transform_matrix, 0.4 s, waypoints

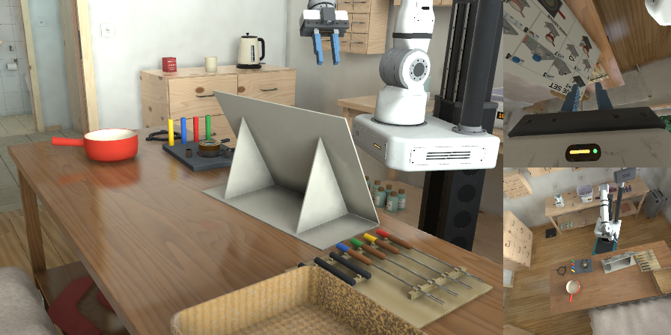R 357 200 348, 1 56 -83, -100 0 -1, 30. Base. Camera 717 1313 449, -15 -94 -31, -99 15 1
matrix: 0.007 -1.000 0.009 0.357 -0.831 -0.001 0.556 0.200 -0.556 -0.011 -0.831 0.348; gripper: 0.030
base: 0.000 0.000 0.000

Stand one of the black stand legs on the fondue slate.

matrix: 0.004 -1.000 0.005 0.361 -0.834 -0.001 0.552 0.204 -0.552 -0.006 -0.834 0.344
base: 0.040 0.005 0.273
